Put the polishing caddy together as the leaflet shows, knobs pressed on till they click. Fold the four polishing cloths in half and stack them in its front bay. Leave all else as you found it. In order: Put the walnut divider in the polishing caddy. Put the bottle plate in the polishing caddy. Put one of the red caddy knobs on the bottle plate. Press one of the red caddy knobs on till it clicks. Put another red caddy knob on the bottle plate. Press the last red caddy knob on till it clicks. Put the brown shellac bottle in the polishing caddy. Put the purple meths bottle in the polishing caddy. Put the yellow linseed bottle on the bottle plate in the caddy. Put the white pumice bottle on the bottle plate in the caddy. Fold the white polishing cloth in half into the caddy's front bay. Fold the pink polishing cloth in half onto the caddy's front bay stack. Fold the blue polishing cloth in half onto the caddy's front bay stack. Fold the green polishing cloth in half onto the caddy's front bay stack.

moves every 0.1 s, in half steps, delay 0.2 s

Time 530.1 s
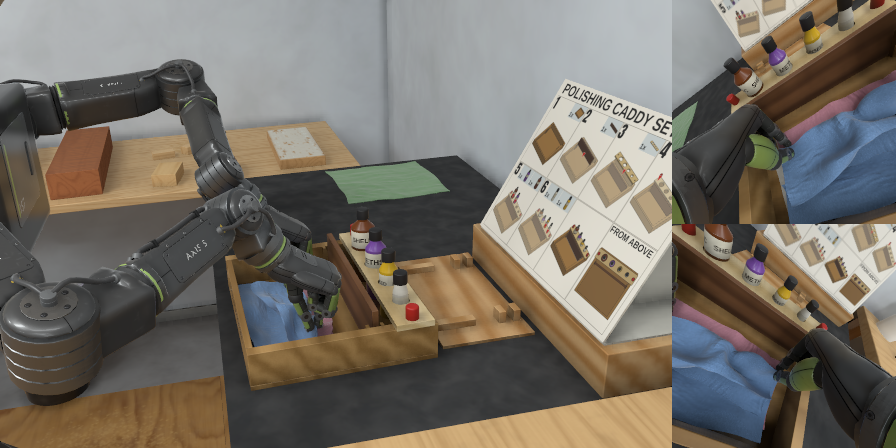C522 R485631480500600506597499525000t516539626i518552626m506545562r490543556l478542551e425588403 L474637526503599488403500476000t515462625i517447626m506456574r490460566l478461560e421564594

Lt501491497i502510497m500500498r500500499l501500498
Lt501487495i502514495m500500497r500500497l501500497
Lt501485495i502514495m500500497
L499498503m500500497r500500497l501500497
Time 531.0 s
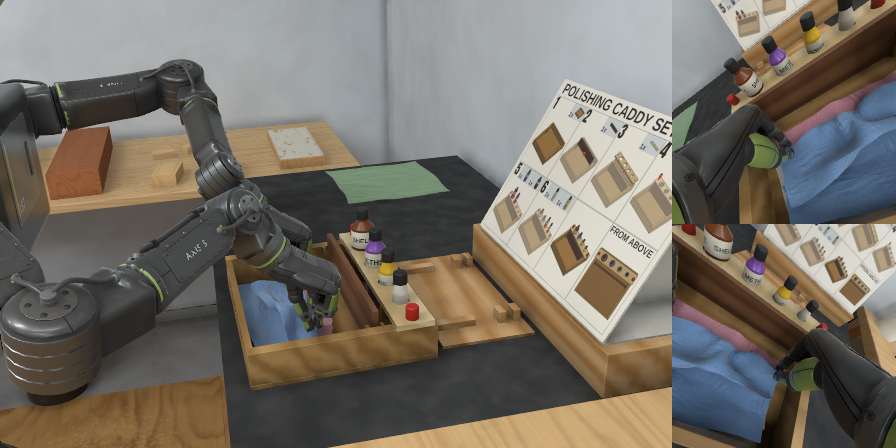C522 R485631480500600506597499525000t516539626i518552626m506545562r490543556l478542551e425588403 L475638526503599488403500475000t515462625i516447626m506456568r491460561l479461555e421564594

Lm500500497l500499498
Lm500500497r500499498
Lm500499498r499499499l500499499
Lr499499499l500499499
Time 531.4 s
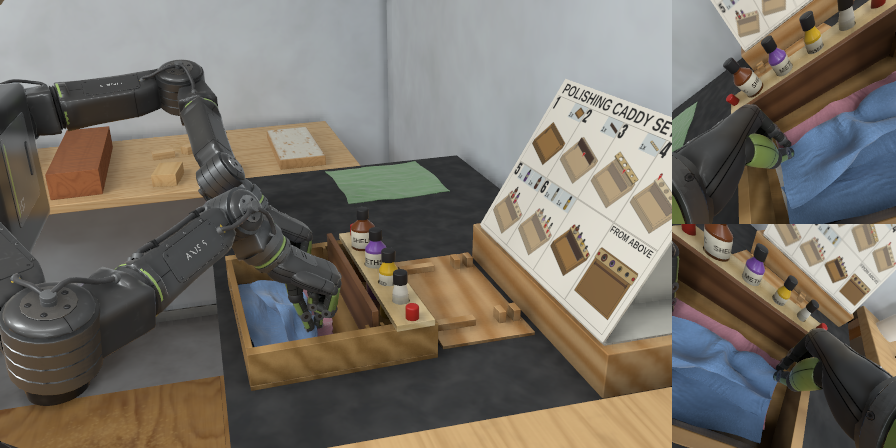C522 R485631480500600506597499525000t516539626i518552626m506545562r490543556l478542551e425588403 L475638526503599488403500476000t515462625i516447626m506456565r490459558l479460552e421564594

Lr500499499
Lr500499499l500499499
Lr500499499
hold
Lr500499500
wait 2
R496496502 L496494502
R496494500 L494490502
R496494500 L493488503
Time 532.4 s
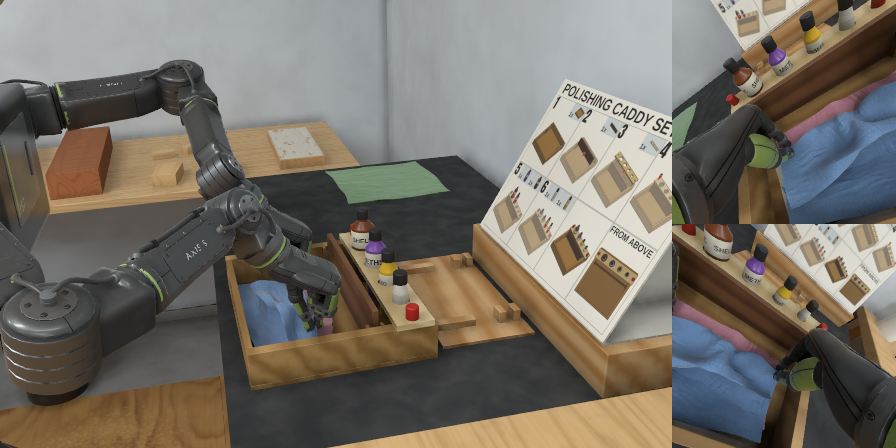C522 R485631480500600506597499525000t516539626i518552626m506545562r490543556l478542551e425587403 L475638526503599488403500476000t515462625i516447626m506455563r490457556l478458551e421564594

R496494500 L492486501502500499500
R494494501 L492484501
R494492501 L492484501
R494492501 L491484504502500499500
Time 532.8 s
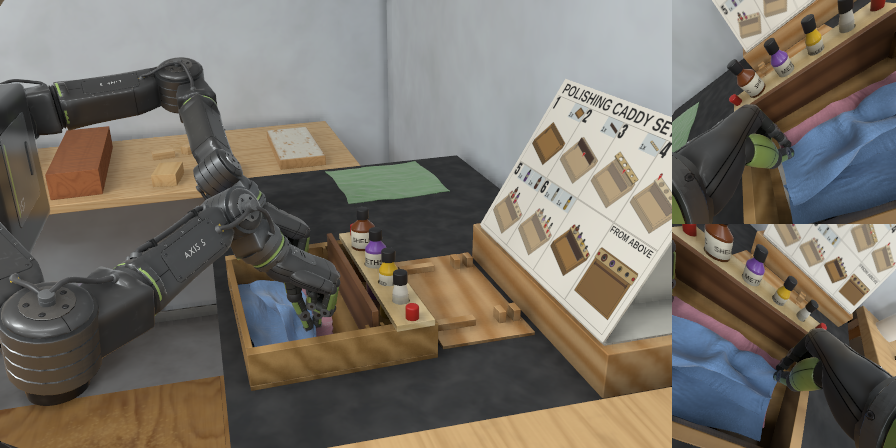C522 R485630480500600506597499525000t516539626i518552626m506545562r490543556l478542551e424587403 L473635526503599489403500476000t515462625i516447626m506455563r490457556l478458551e420562594

R494494501 L491484504
R494494501 L492482501503500501500
R494494501 L492482501
R493492499 L490484502
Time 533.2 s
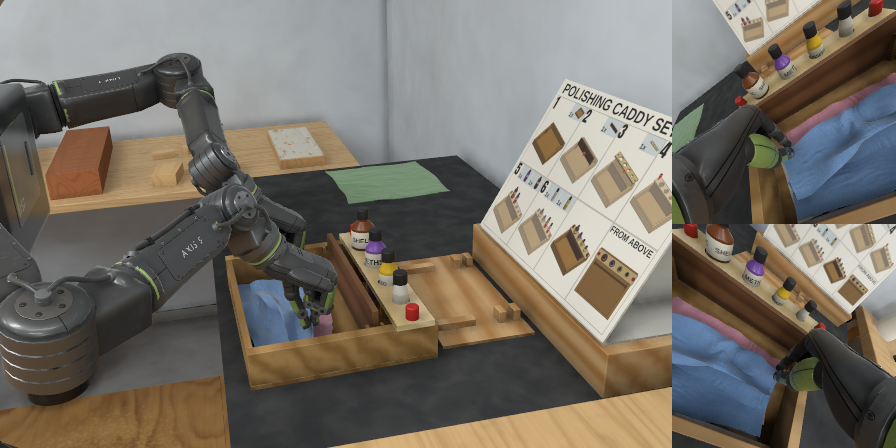C522 R484630479500600506597499525000t516539626i518552626m506545562r490543556l478542551e424587402 L472632527503599490403501475000t515462625i516447626m506455563r490457556l478458551e420560595

R493492499 L491486504502500499500
R494494501 L493484503
R494494501 L492486501
L492488501
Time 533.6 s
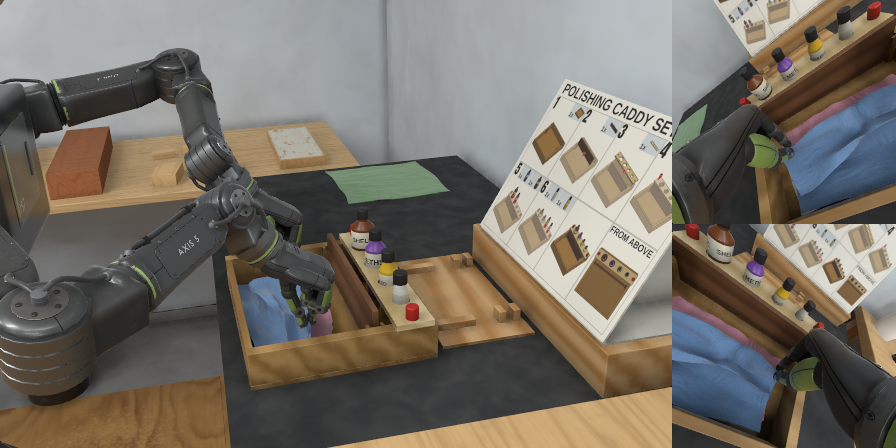C522 R483629479500600506597499525000t516539626i518552626m506545562r490543556l478542551e423586401 L471629527503600492403501476000t515462625i516447626m506455563r490457556l478458551e420558595

R496494502 L494490501503500501500
R496496502 L496492502
L498496501500500500500
hold
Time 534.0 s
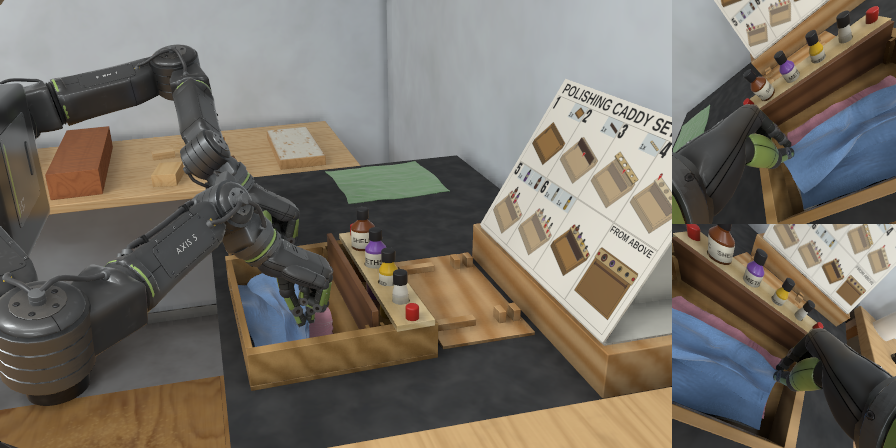C522 R482628479500600506597499525000t516539626i518552626m506545562r490543556l478542551e423586401 L470627527503600493403501476000t515462625i516447626m506455563r490457556l478458551e419557595

hold
R496494502 L496494502502500499500
R496492500 L494492502504500500500
R493490499 L494490501e501484491
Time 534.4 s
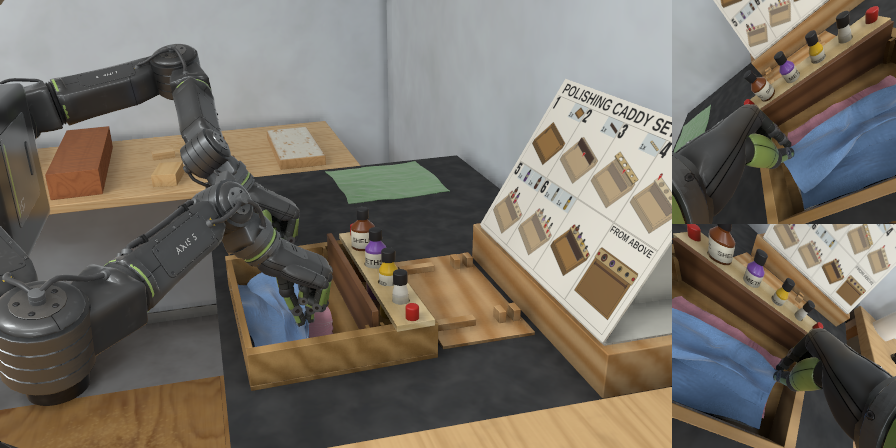C522 R482628479499600506597499525000t516539626i518552626m506545562r490543556l478542551e423586401 L470627527503600493403501476000t515462625i516447626m506455563r490457556l478458551e419557595

R493488499 L494488501e498484496
R494486501 L492488501e498494501
R494486501 L491488504
R491486499 L490486502
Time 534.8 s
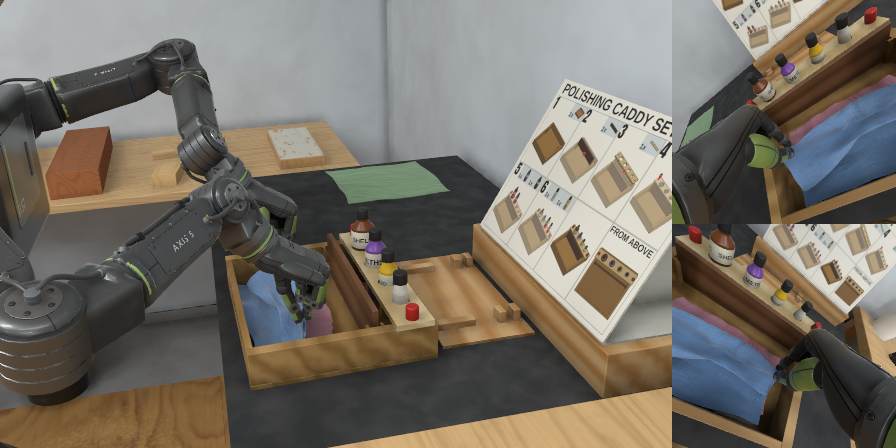C522 R481626478500600506597499525000t516539626i518552626m506545562r490543556l478542551e423585401 L469625527502600495403501476000t515462625i516447626m506455563r490457556l478458551e419554594

R491484499 L492484501
R491484499 L491484499
R490482498 L489482500
R490482498 L490482502
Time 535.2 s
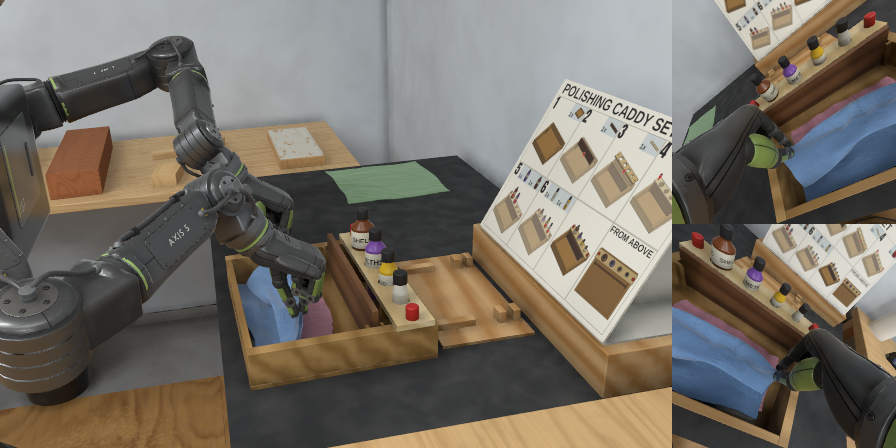C522 R480623478500600506597499525000t516539626i518552626m506545562r490543556l478542551e422584400 L467622527502600495403501476000t515462625i516447626m506455563r490457556l478458551e419553595

R490482498 L490482502
R489482500e498486494 L487482501
R488480498 L487482501
R488480498 L487482501
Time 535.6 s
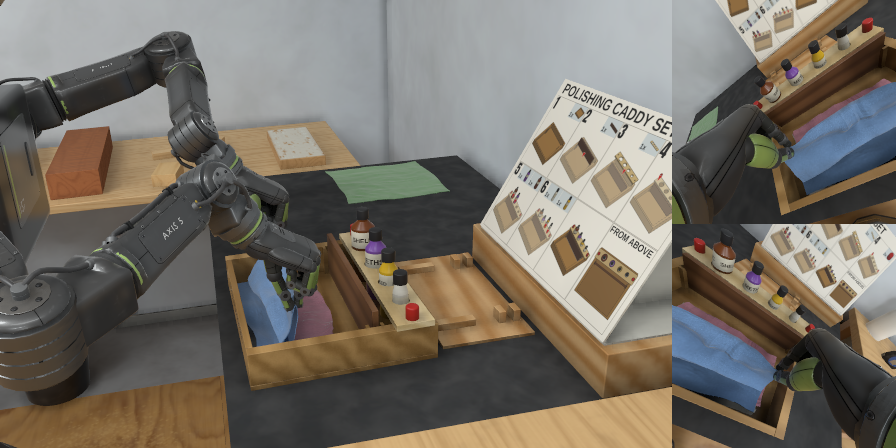C522 R478620477500600506597499525000t516539626i518552626m506545562r490543556l478542551e422582399 L465619527502600495403501476000t515462625i516447626m506455563r490457556l478458551e418550595

R488482498 L487482501
R488480498 L488480498
R488480498 L488480498
R487480499 L487482499
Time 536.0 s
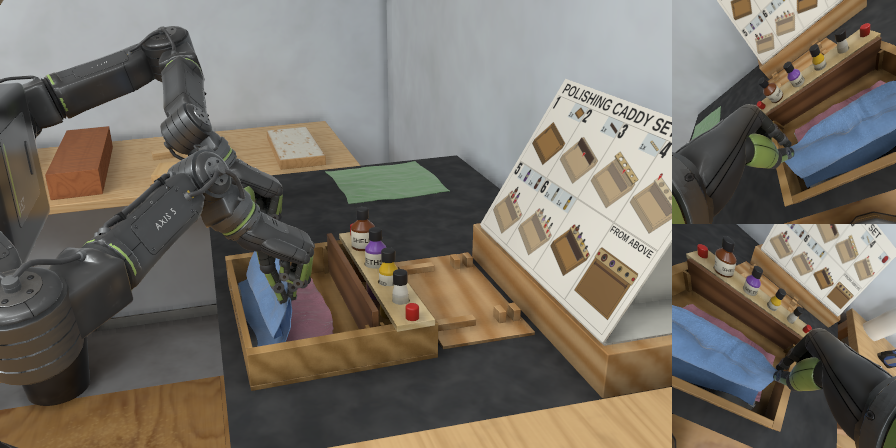C522 R476616476500600506597499525000t516539626i518552626m506545562r490543556l478542551e421580398 L463615527502600495403501476000t515462625i516447626m506455563r490457556l478458551e417548596

R487482499 L487482501
R489482500 L489482500
R491482499 L491482499
R491482499 L489484500
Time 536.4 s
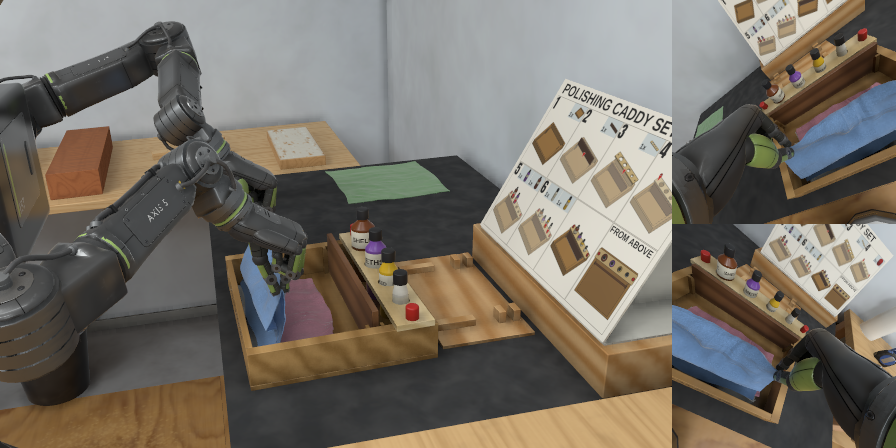C522 R474613476500600506597499525000t516539626i518552626m506545562r490543556l478542551e421579397 L461612527502600495403501476000t515462625i516447626m506455563r490457556l478458551e416546596

R488482498 L489484500
R489484500 L489484500
R491486499 L491484499
R491486499 L493486499
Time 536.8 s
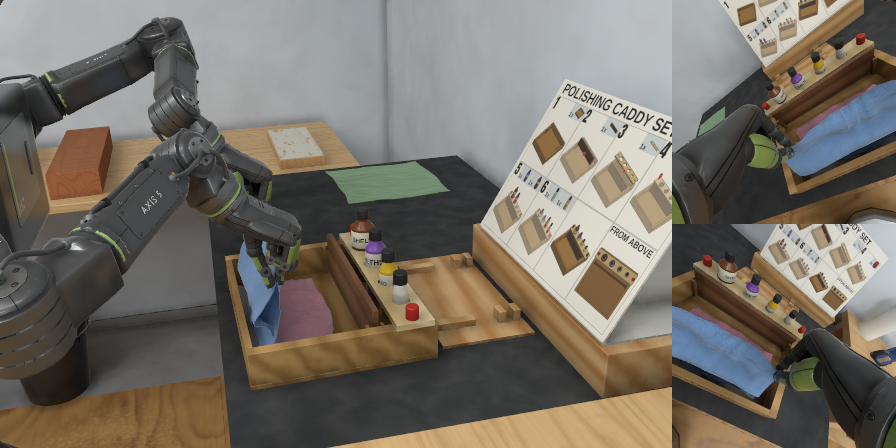C522 R472610475500600506597499525000t516539626i518552626m506545562r490543556l478542551e420578397 L459609526502600495403501476000t515462625i516447626m506455563r490457556l478458551e415544596

R491486499 L493488499
R494488501 L491490499
R494488501 L492490501
R494490501 L494490501
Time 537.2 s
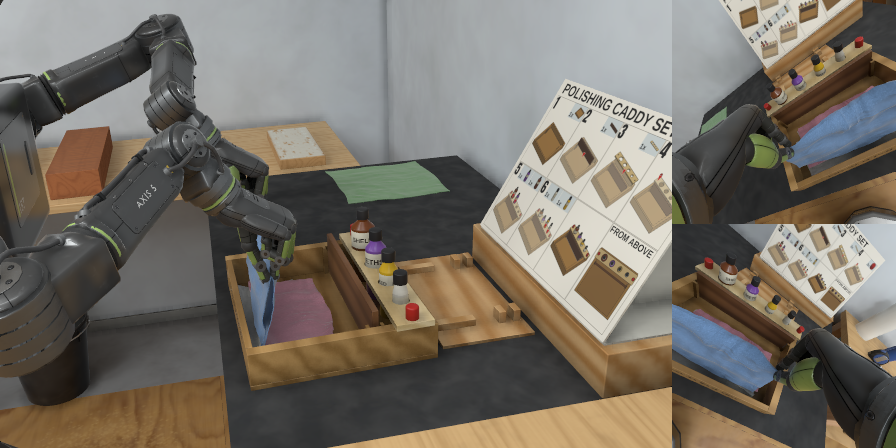C522 R471607475500600506597499524000t516539626i518552626m506545562r490543556l478542551e420577396 L458606526502600495403501476000t515462625i516447626m506455563r490457556l478458551e415543596

R494492502 L494492501
R496494502 L496494502
R496496502
hold
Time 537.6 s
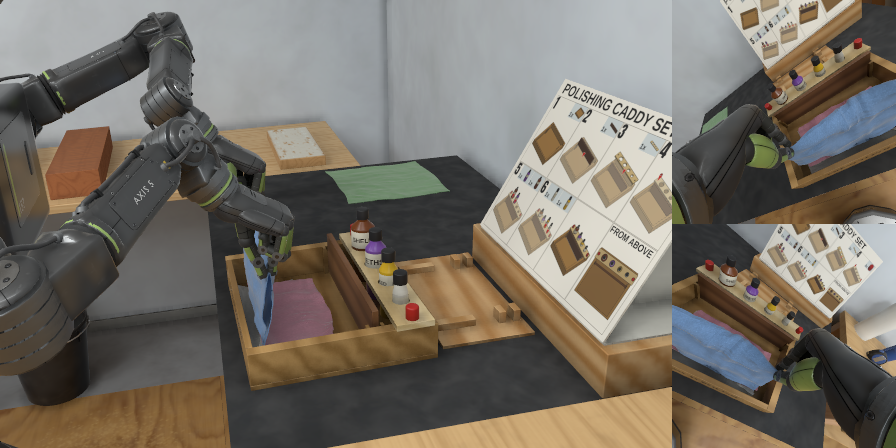C522 R470606475500600506597499524000t516539626i518552626m506545562r490543556l478542551e420577396 L457605526502600495403501476000t515462625i516447626m506455563r490457556l478458551e415542596

hold
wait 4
R498494501 L496494502
R496490502 L496490502
R496486502 L496486502
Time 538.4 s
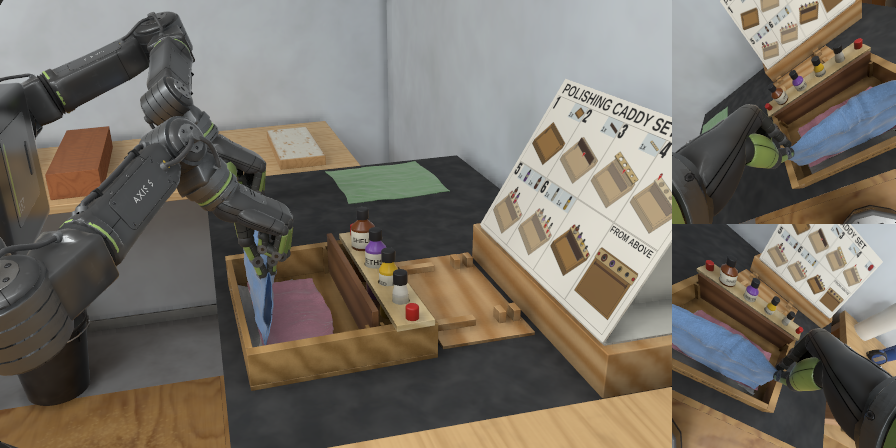C522 R470606475500600505597499525000t516539626i518552626m506545562r490543556l478542551e420577396 L457605526502600495403501476000t515462625i516447626m506455563r490457556l478458551e415542596

R496484502 L496484502
R496480502 L496482502
R496480502 L496482502
R496480502 L496482502
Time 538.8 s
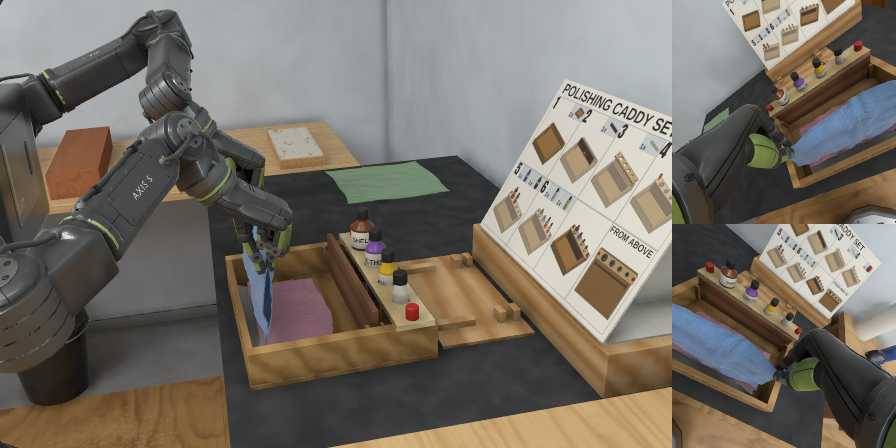C522 R470603475500600505597499524000t516539626i518552626m506545562r490543556l478542551e420576396 L457602526502600495403501476000t515462625i516447626m506455563r490457556l478458551e414540597

R496480502 L496480502
R498482501 L496480502
R497484499 L496482502
R496486500 L496486502
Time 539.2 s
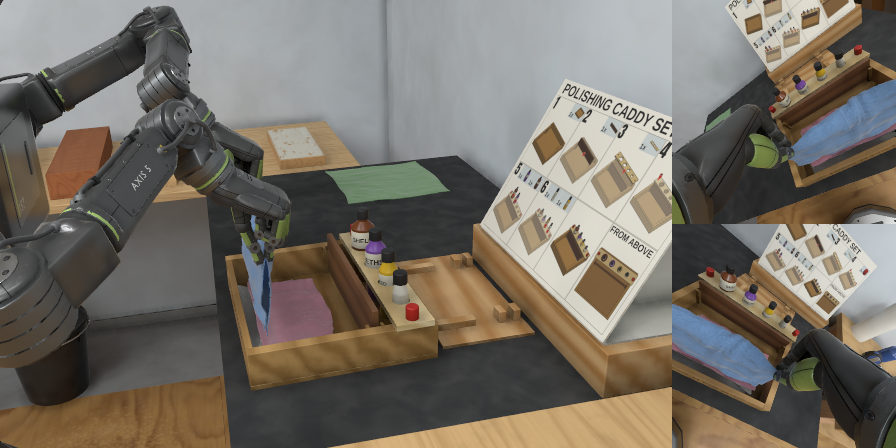C522 R470600475500600505597499525000t516539626i518552626m506545562r490543556l478542551e421575397 L457599526502600495403501476000t515462625i516447626m506455563r490457556l478458551e413538597

R496488502 L496490502
hold
R498494501 L499496503
R498496501
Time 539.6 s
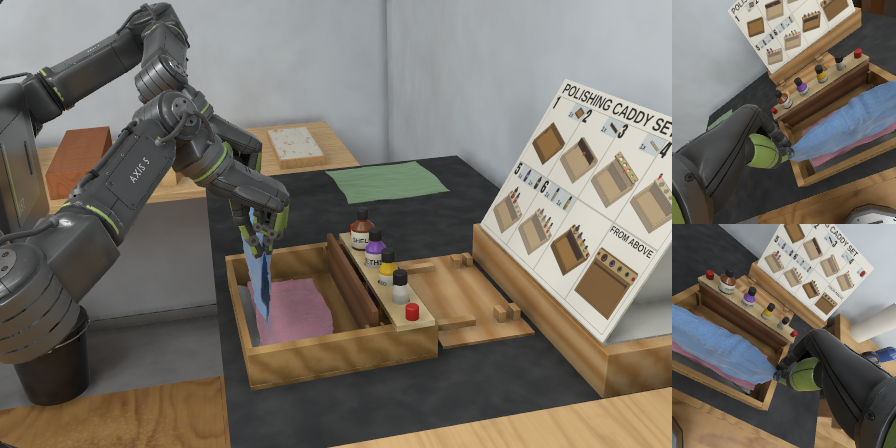C522 R470597474500600505597499524000t516539626i518552626m506545562r490543556l478542551e421574397 L456596526502600495403501476000t515462625i516447626m506455563r490457556l478458551e412538597

hold
L496498502
hold
hold
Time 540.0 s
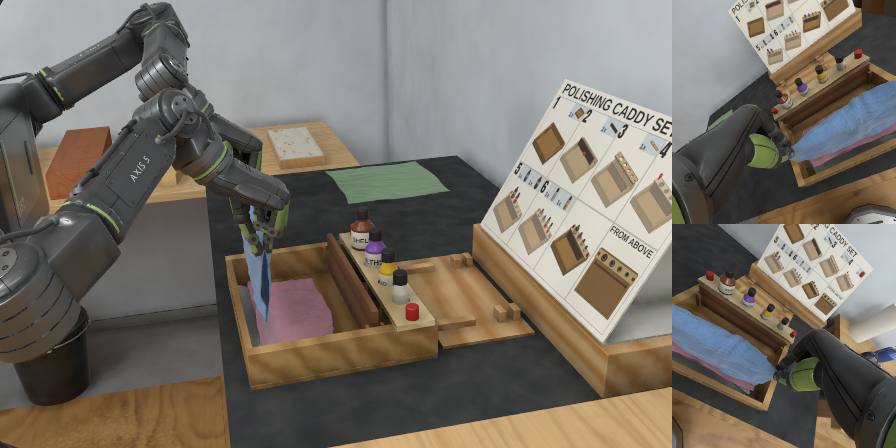C522 R470597474500600505597499524000t516539626i518552626m506545562r490543556l478542551e421574397 L456596526502600495403501476000t515462625i516447626m506455563r490457556l478458551e412538597

hold
hold
R496500502 L496500502
R494502501 L496502500
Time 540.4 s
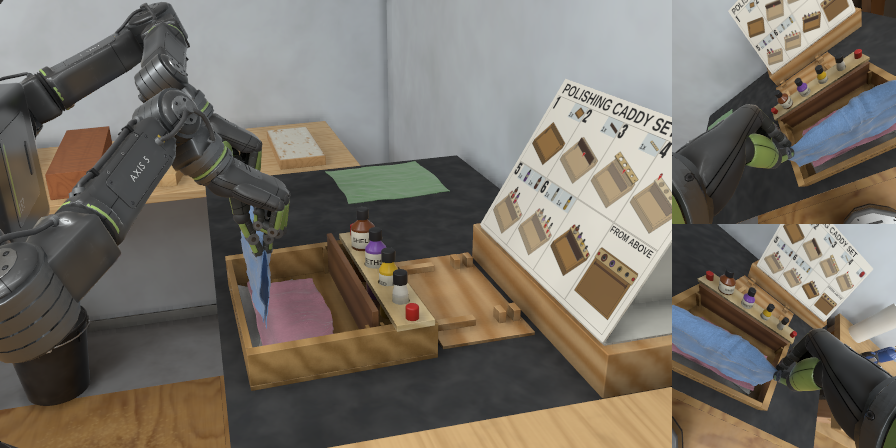C522 R470597474500600505597499524000t516539626i518552626m506545562r490543556l478542551e421574397 L456596526502600495403501476000t515462625i516447626m506455563r490457556l478458551e412538597

R493504499 L493504499
R493504499 L491506499
R492504501 L491506499
R492506501 L491506499
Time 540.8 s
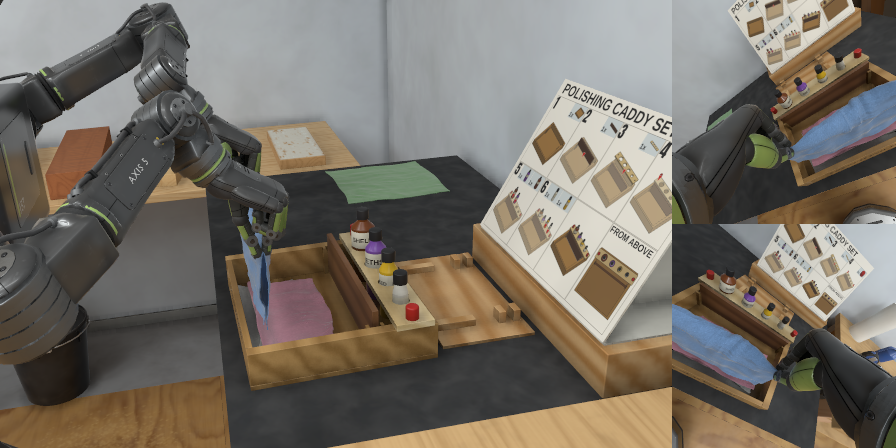C522 R469598474500600505597499524000t516539626i518552626m506545562r490543556l478542551e420574396 L456597525502600495403501476000t515462625i516447626m506455563r490457556l478458551e413538597

R491508499 L491508499
R491508499 L493508499
R491508499 L493508499
R491508499 L491508499
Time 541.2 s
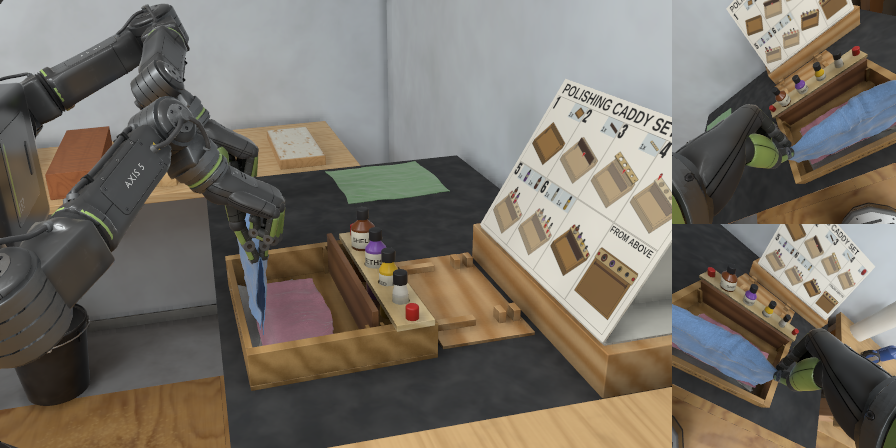C522 R468600474500600505597499524000t516539626i518552626m506545562r490543556l478542551e419575395 L454599525502600495403501476000t515462625i516447626m506455563r490457556l478458551e413539596

R493508499 L491510499
R494510501 L493510499
R494510501 L496510500
R496510502 L496510502
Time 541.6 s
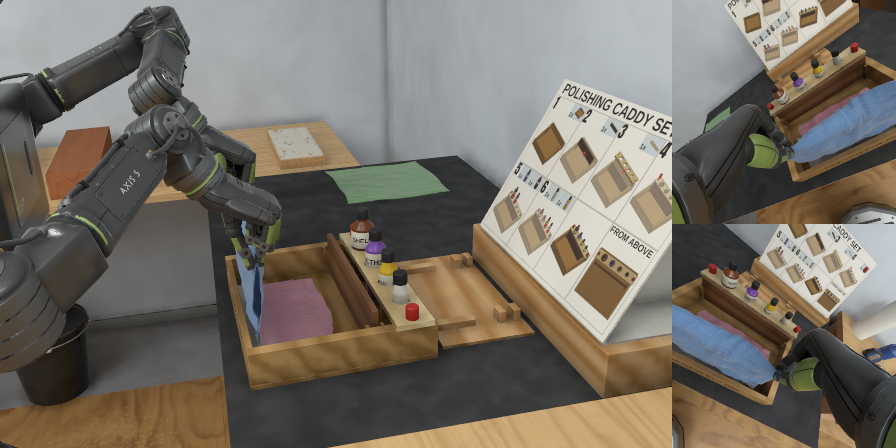C522 R466602473500600505597499524000t516539626i518552626m506545562r490543556l478542551e418575394 L453602525502600495403501476000t515462625i516447626m506455563r490457556l478458551e414540596

R496510502 L496510502
R496510502 L496510502
R499508503 L499510503
R503506503 L502508504
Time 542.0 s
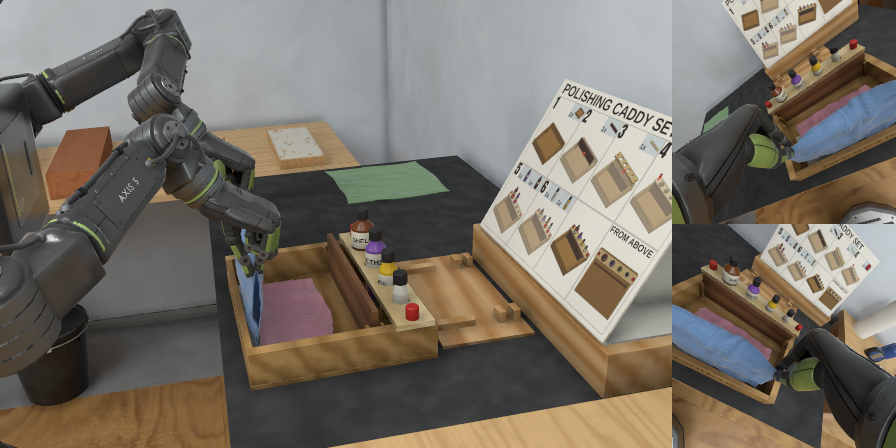C522 R466605473499600505597499525000t516539626i518552626m506545562r490543556l478542551e417576394 L453604524502600495403501476000t515462625i516447626m506455563r490457556l478458551e415541596

R505506502 L503506503
R506506504 L506506504
R506504504 L508506503
R508504503 L509504505
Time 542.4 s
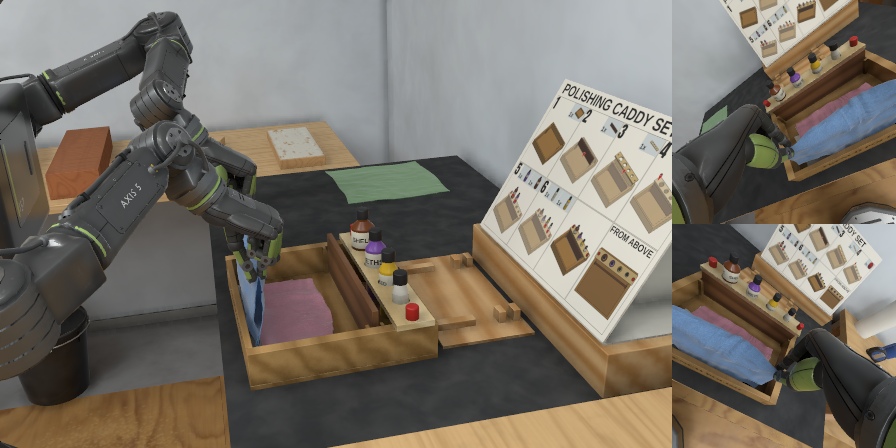C522 R467607473500600506597499525000t516539626i518552626m506545562r490543556l478542551e417577394 L454606525502600495403501476000t515462625i516447626m506455563r490457556l478458551e415542596

R509504505 L509504505
R509504505 L511504504
R511506504 L511506504
R512506503 L511506506
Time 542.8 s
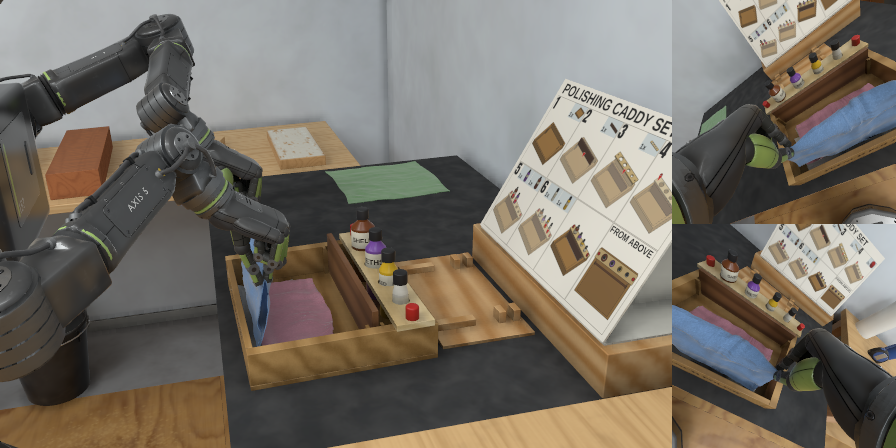C522 R469609474499600506597499525000t516539626i518552626m506545562r490543556l478542551e419578395 L456608525502600495403501476000t515462625i516447626m506455563r490457556l478458551e415543596

R511506506 L511506506
R511506506 L511506506
R511508504 L511508504
R510508502 L509508505
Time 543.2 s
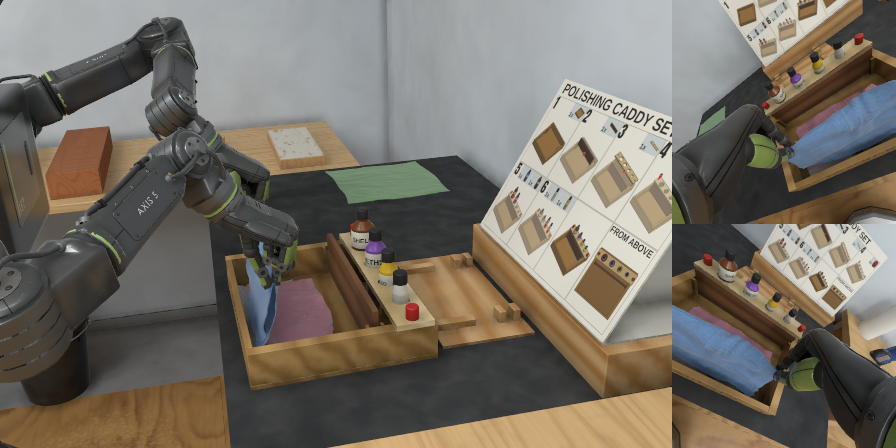C522 R472610475499600506597499525000t516539626i518552626m506545562r490543556l478542551e420579397 L459609526502600495403501476000t515462625i516447626m506455563r490457556l478458551e416545596

R508506503 L508508503
R509506505 L508508503
R507506506 L506506504
R506506504 L506506504
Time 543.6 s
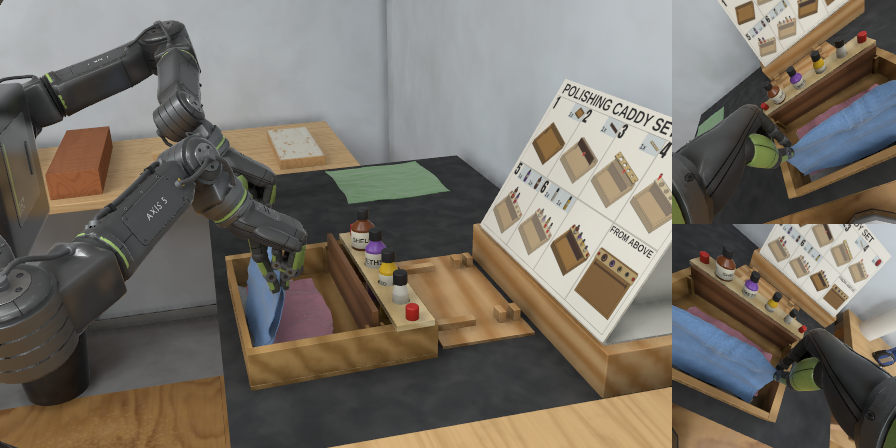C522 R475612475499600506597499524000t516539626i518552626m506545562r490543556l478542551e421580397 L462612527502600495403501476000t515462625i516447626m506455563r490457556l478458551e416547596

R505504502 L506504504
R503504503e503496501 L503504503
hold
L499500503
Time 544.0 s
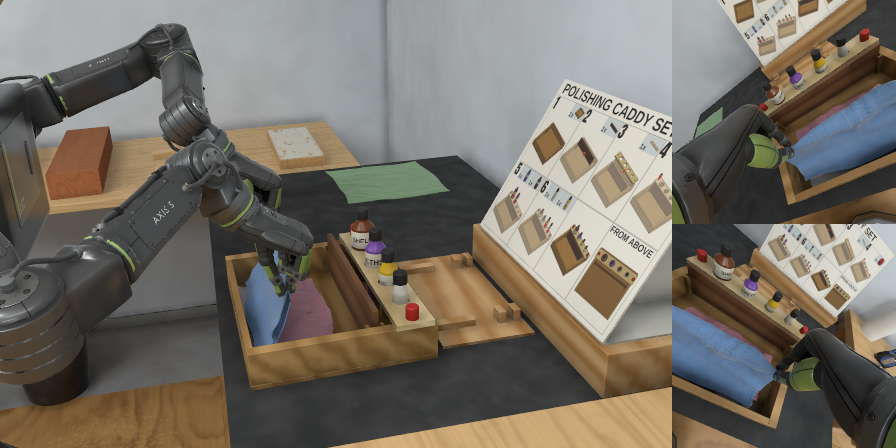C522 R477614476499600505597499525000t516539626i518552626m506545562r490543556l478542551e421580398 L464613527502600495403501476000t515462625i516447626m506455563r490457556l478458551e417548596

R498496501
hold
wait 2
R501500502 L501500502
R503504503 L503504503
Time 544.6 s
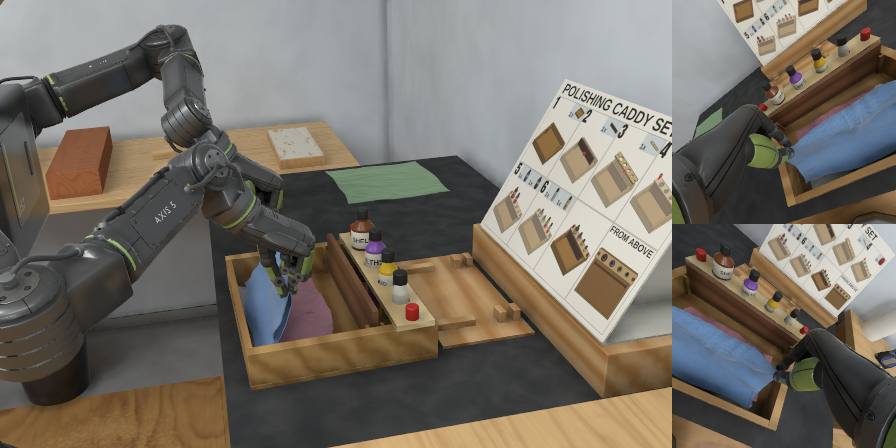C522 R477614476500600506597499525000t516539626i518552626m506545562r490543556l478542551e421580398 L464614527502600495403501476000t515462625i516447626m506455563r490457556l478458551e417548596

R509508505 L508506503
R511508504 L511508504
R511510504 L511510506
R511510506 L511510506
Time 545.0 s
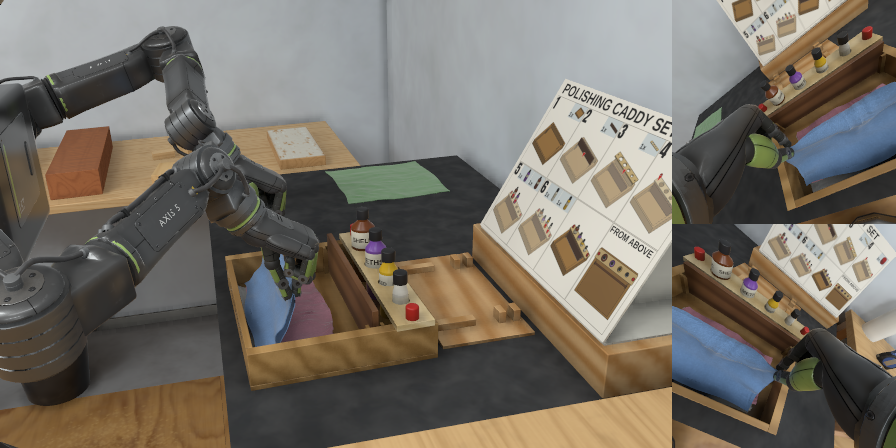C522 R479616476499600506597499525000t516539626i518552626m506545562r490543556l478542551e422581399 L466615528502600495403501476000t515462625i516447626m506455563r490457556l478458551e417549596

R513512505 L513512505
R513512505 L513514505
R513512505 L513514505
R513512505 L511512506
